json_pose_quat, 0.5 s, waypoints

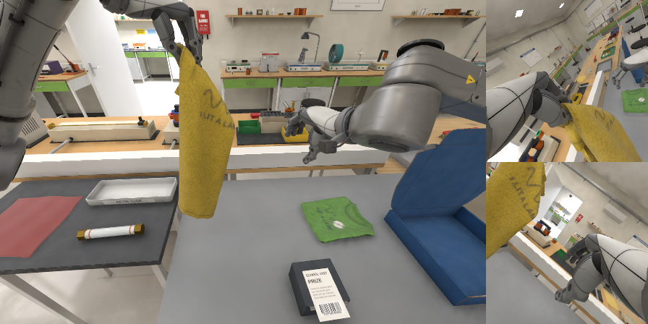R 557 -167 393, 41 11 -91, 87 24 42, 69, tips 12 8 134, 25 94 135, 7 94 135, -11 94 132. L 622 81 572, 22 -27 -94, -61 72 -35, 0, tips 17 -39 135, 26 -54 136, 10 -56 137, -11 -51 131. Base. Head -3 35. Camera 144 -5 642, 81 -4 -58, -5 -100 0
{"right": {"position": [0.557, -0.167, 0.393], "rotation": [0.132, 0.592, 0.776, 0.173], "gripper": 0.069, "thumb": [0.012, 0.008, 0.134], "index": [0.025, 0.094, 0.135], "middle": [0.007, 0.094, 0.135], "ring": [-0.011, 0.094, 0.132]}, "left": {"position": [0.622, 0.081, 0.572], "rotation": [0.061, -0.339, 0.924, -0.166], "gripper": 0.000, "thumb": [0.017, -0.039, 0.135], "index": [0.026, -0.054, 0.136], "middle": [0.010, -0.056, 0.137], "ring": [-0.011, -0.051, 0.131]}, "base": [0.000, 0.000, 0.000], "head": [-0.051, 0.619]}

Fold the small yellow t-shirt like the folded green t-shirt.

{"right": {"middle": [0.006, 0.093, 0.135], "ring": [-0.012, 0.094, 0.132]}, "left": {"thumb": [0.022, -0.082, 0.112], "index": [0.018, -0.028, 0.122], "middle": [0.005, -0.039, 0.128]}}
